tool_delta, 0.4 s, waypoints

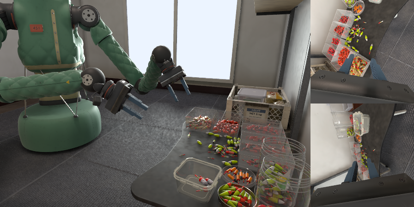R -49 246 687, 84 50 -22, -50 86 7, 28. L 115 246 885, 42 80 -42, -84 52 15, 50. Camera 684, 0 30 95, 100 1 0

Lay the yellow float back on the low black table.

R500500500500500500500 L498499497502501500500
